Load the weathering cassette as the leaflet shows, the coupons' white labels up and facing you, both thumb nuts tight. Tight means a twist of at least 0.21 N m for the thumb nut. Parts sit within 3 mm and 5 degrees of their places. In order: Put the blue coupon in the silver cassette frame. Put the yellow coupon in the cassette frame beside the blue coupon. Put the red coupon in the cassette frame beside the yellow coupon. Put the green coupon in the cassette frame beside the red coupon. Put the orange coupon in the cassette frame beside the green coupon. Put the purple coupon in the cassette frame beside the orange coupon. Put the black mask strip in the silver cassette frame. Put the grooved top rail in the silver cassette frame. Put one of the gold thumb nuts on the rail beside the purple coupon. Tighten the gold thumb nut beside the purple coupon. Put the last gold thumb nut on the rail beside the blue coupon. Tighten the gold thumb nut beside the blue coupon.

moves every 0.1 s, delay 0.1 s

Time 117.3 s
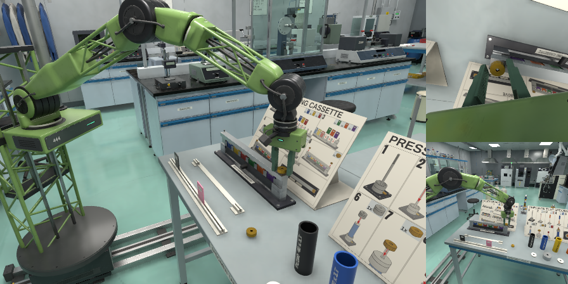C523 R549600428500600500417500556037e453490472

R500500501500461500500
R500500500500461500500
R501500500500462500500
R500500500500466500500
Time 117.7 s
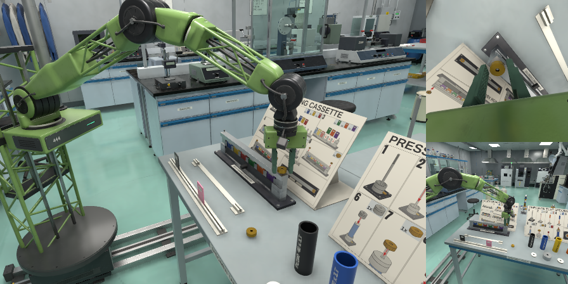C523 R550600428500600500400500500037e453490472

R500500500500473500500
R500500500500484500500
hold
hold
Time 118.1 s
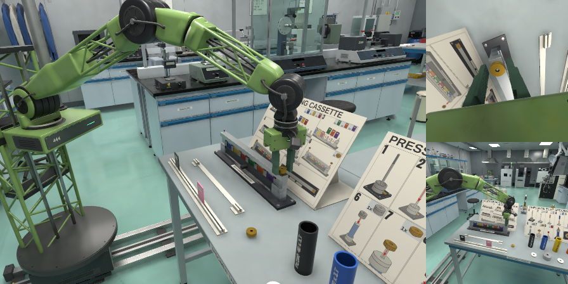C523 R550600428500600500406500466037e453490472

hold
R500500500500500500464
hold
hold
R500500500
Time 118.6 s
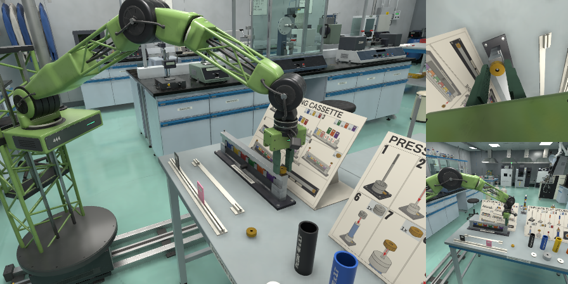C523 R549600428500600500406500466027e453490472

R500500500500502500500
R500500500500512500500
R500500500500523500500
R500500500500532500500
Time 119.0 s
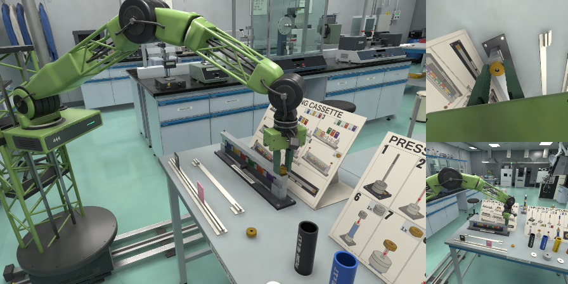C523 R549600428500600500403500474027e453490472

R500500500500537500500
R500500500500539500500
R501500500500539500500
R501500500500539500500
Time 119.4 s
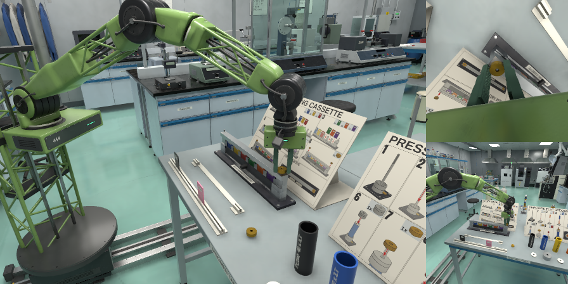C523 R549600428500600500404500527027e453490472

R501500500500539500500
R501500500500539500500
R501500500500539500500
R501500500500539500500
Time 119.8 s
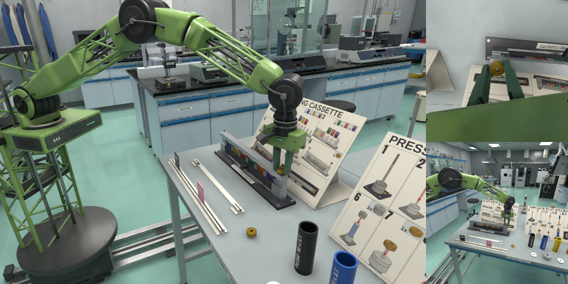C523 R549600428500600500436500577027e453490472

R501500499500539500500
R501500499500539500500
R501500499500539499500
R502500499499539499500
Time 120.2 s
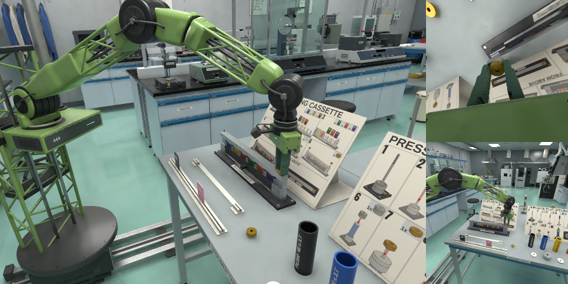C523 R549600428500600500491500600026e453490472

R501500499499539500500
R501500499500539500500
R501500499500539500500
R501500499500538500500
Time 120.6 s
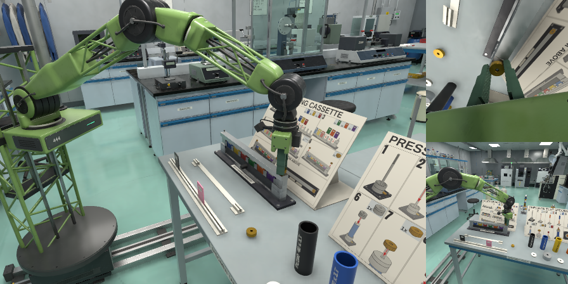C523 R549600428500600500549500587026e453490472

R501500499500538499500
R501500498499539499500
R501500498499539500500
R501500499500539500500
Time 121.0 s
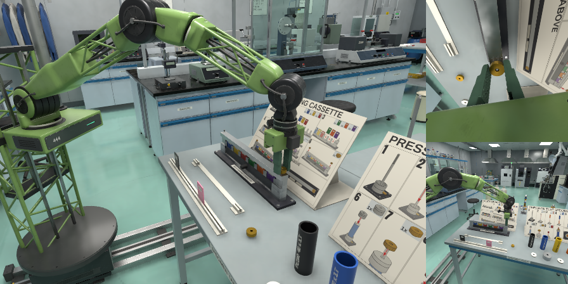C523 R549600428500600500589500545026e453490472

R501500499500539500500
R501500498500539500500
R500500498500539500500
R500500498499539500500
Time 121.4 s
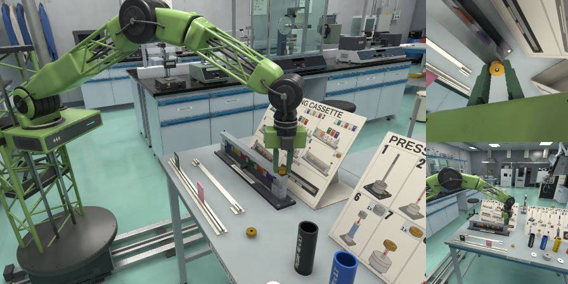C523 R549600428500600500599500486026e453490472

R500500498499539500500
R500501499500539500500
R500501499500539500500
R500501498500539500500
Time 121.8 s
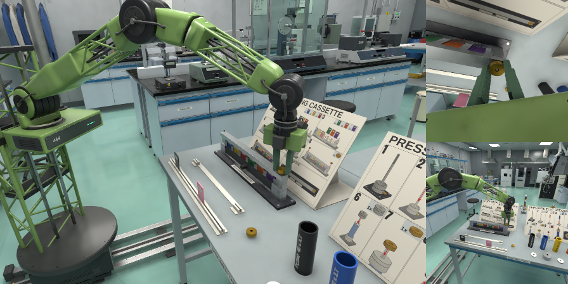C523 R549600428500600500574500432026e453490472

R500500498500539500500
R500501499499539500500
R500501499499538500500
R500501499500534500500
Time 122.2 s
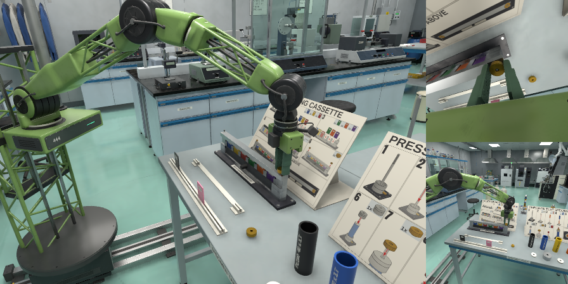C523 R550600428500600500522500403026e453490472

R500500499500528500500
R500500499499516500500
hold
hold
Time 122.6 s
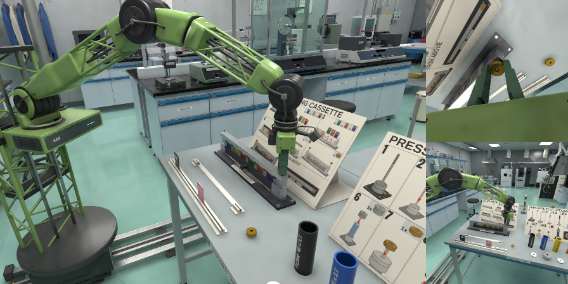C523 R550600428500600500482500402026e453490472

R500500499500488500510
R500500499500476500500
R500500499499468500500
R500501500499464500500
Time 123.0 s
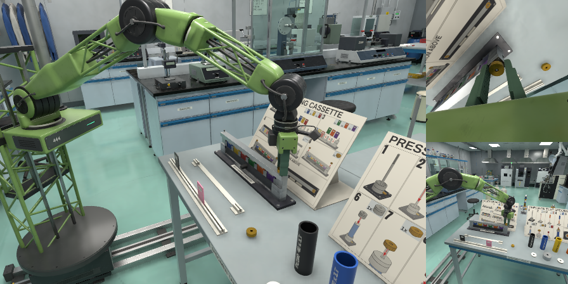C523 R550600428500600500499500400035e453490472

R500500500500462500500
R500500500500461500500
R500500500500461500500
R500500500500462500500
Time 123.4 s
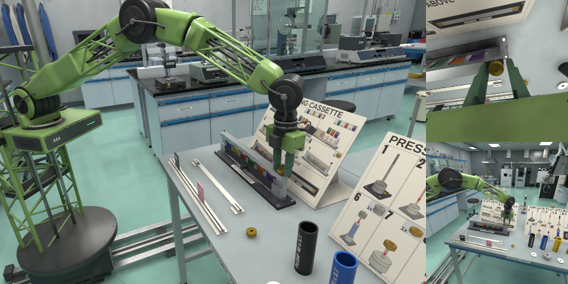C523 R549600428500600499554499416037e453490472

R500500500500462500500
R500500500500462500500
R500500500500462500500
R500500500500462500500
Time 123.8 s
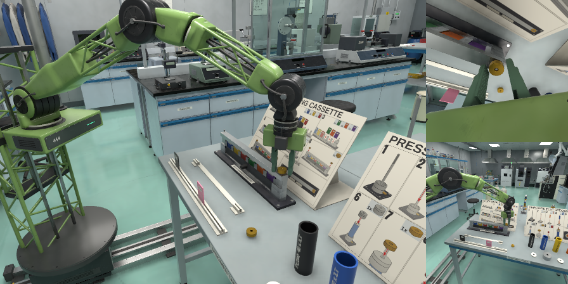C523 R550600428500600499592499460037e453490472

R500500500500461500500
R500500500500461501500
R500500500500462501500
R500500500500462500500
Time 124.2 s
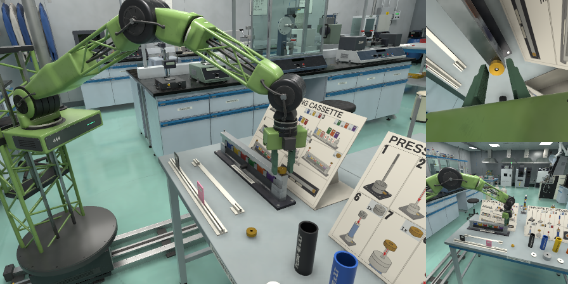C523 R549600428500600500598500519037e453490472

R500500500500462500500
R500500500500462500500
R500500500500461500500
R500500500500461500500
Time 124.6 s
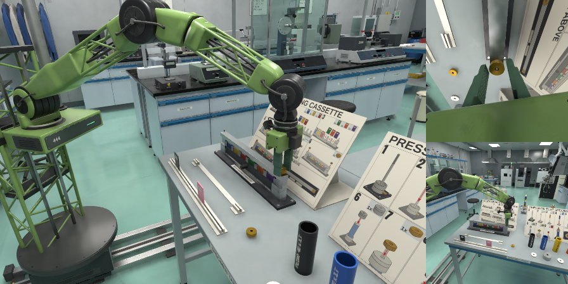C523 R550600428500600500571500570037e453490472

R500500500500462500500
R500500500500462500500
R500500500500462500500
R500500500500462500500
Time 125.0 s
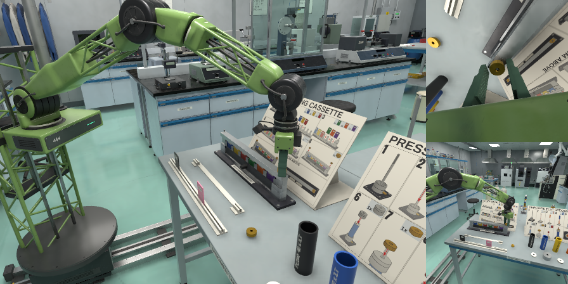C523 R550600428500600500520500598037e453490472

R500500500500462500500
R500500500500462500500
R500500500500461500500
R500500500500461500500
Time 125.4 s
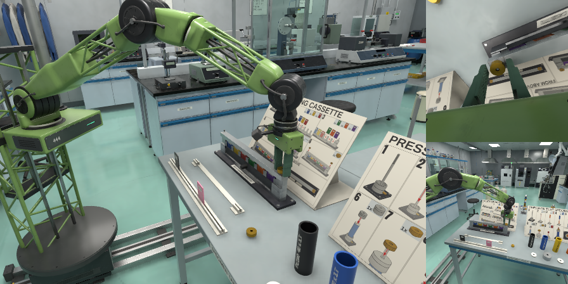C523 R550600428500600500462500592037e453490472

R500500500500462500500
R500500500499462500500
R500500500499462500500
R500500500500462500500
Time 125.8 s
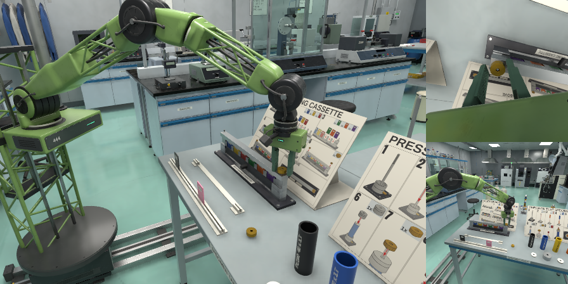C523 R550600428500600500416501555037e453490472

R500500500500461500500
R500500500500461500500
R500499500500462500500
R500500500500462501500
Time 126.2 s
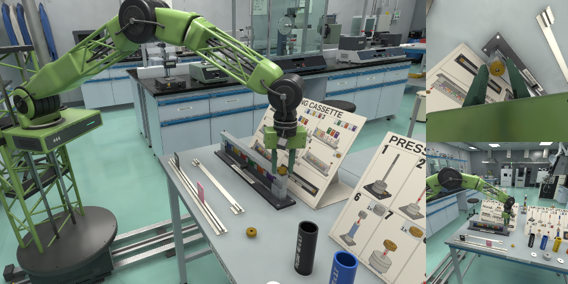C523 R550600428501600500400501498037e453490472

R500500500500462500500
R500501500500463500500
R499500500500467500500
R500500500500473500500
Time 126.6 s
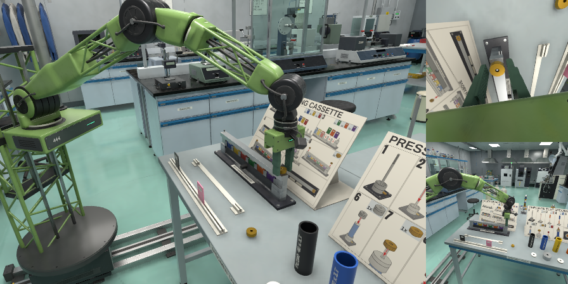C523 R549600428500600500417500444037e453490472

R500500500500484500500
hold
hold
hold
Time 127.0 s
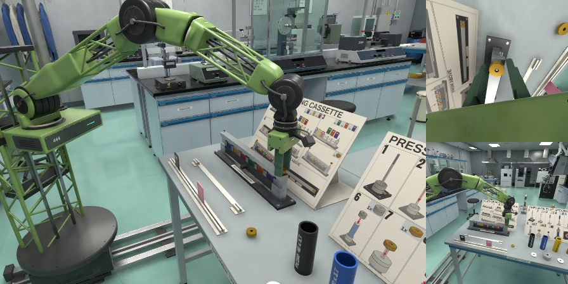C523 R549600428500600500435500424037e453490472

R500500500500500500464
hold
hold
hold
hold
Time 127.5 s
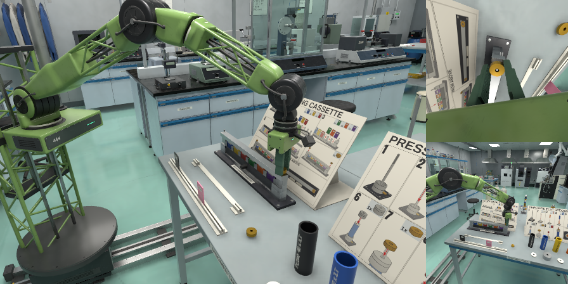C523 R550600428500600500435500424027e453490472

hold
R500499500500506500500
R500499500500517500500
R500499500500527500500
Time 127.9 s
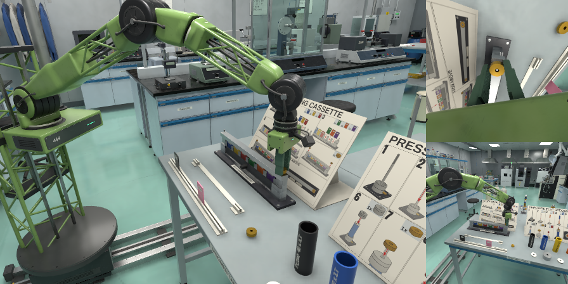C523 R550600428500600500432500426027e453490472

R500499499500534500500
R500499499500538500500
R500499500500539500500
R500499500500538500500
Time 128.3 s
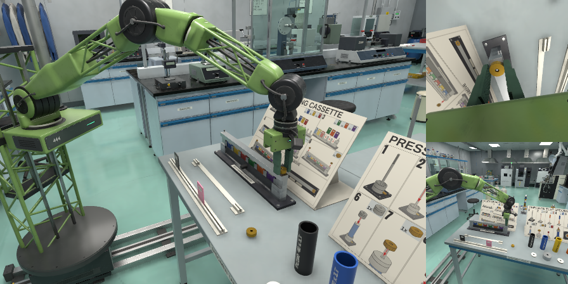C523 R549600428500600500405500467027e453490472

R500499500500538500500
R500499500500538500500
R500499500500538500500
R501499500500539500500
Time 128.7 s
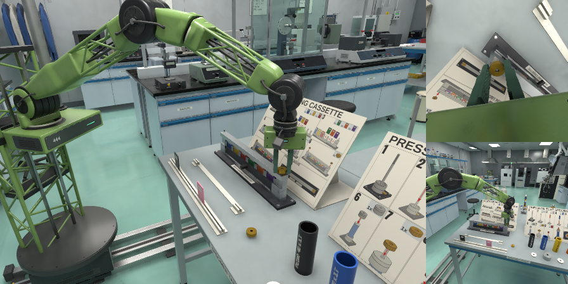C523 R549600428500600500403500525027e453490472

R501499500500539500500
R501499499500538500500
R501499499500538500500
R501499499500538500500
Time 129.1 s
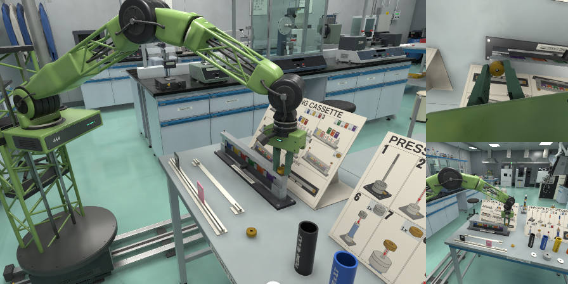C523 R549600428500600500434500575027e453490472

R501499500500538500500
R501499499500538500500
R501499499500539499500
R501499499499539499500
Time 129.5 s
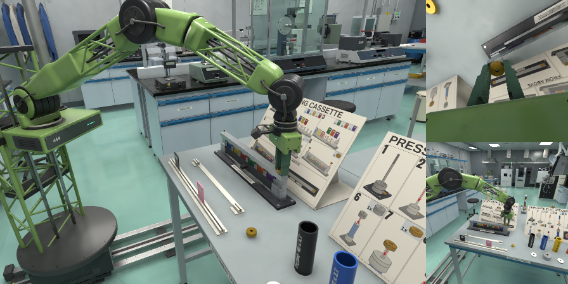C523 R549600428500600500487500599027e453490472

R501499499500538500500
R501499499500538500500
R501499499499538500500
R501499499499538499500
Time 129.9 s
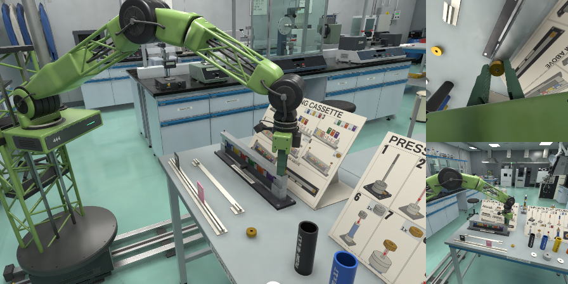C523 R549600428500600500545500589027e453490472

R501500499500539499500
R501500499500539500500
R501500499500538500500
R501500498500538500500
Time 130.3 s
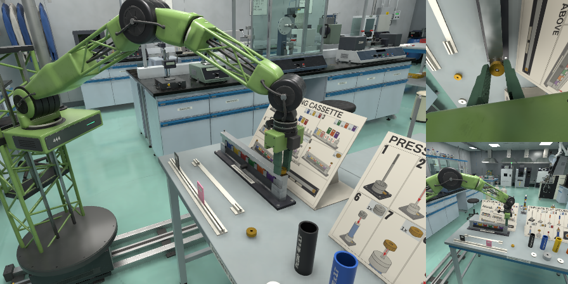C523 R549600428500600500587500549027e453490472

R501500498499538500500
R501500498499538500500
R501500499500539500500
R500500499500539499500
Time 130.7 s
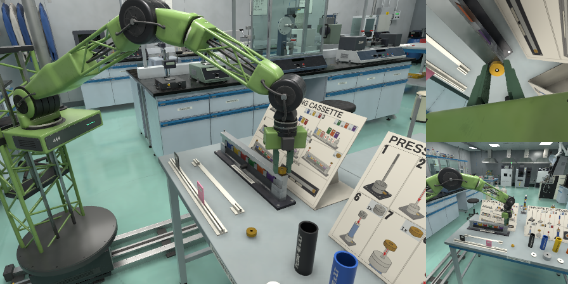C523 R549600428500600500600500493027e454490472

R500500498499539500500
R500500499500539500500
R501500500500539499500
R501500500500536500500
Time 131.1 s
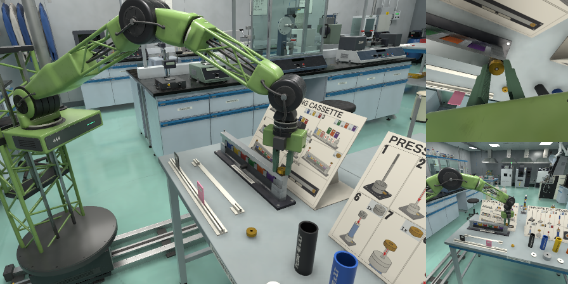C523 R549600428500600500579500438027e453490472

R502500500500532500500
R501500499499523500500
R501500499500511500500
hold
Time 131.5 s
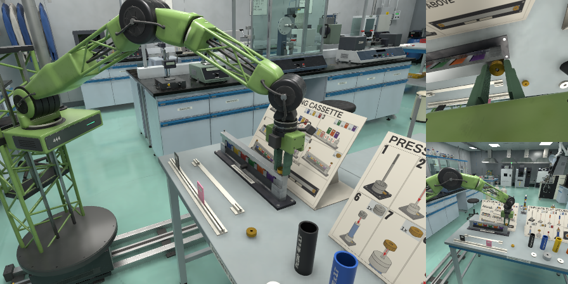C523 R549600428500600500543500410027e453490472

hold
R501500499499505499500
R501500499499510499500
R500500499500512500500
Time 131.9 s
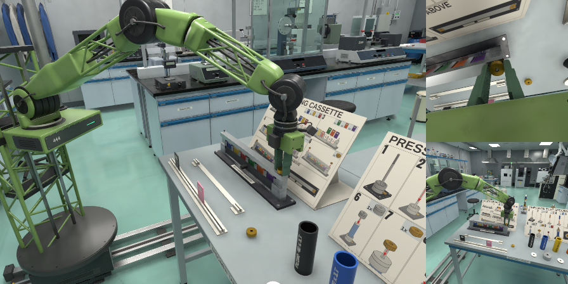C523 R549600428500600500538500407027e453490472

R500500499500512500500
R500500499500507500500
hold
hold
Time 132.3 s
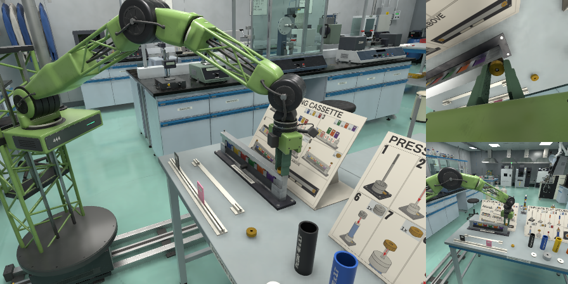C523 R549600428500600500524500403027e453490472

R501500499500506500500
R501500499500512500500
R500500499500513500500
R500500499499512500500
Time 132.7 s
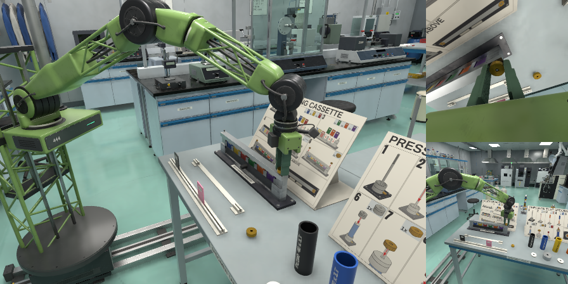C523 R550600428500600500516500401027e454490472

R500500499499508500500
hold
hold
R500500499500501500515
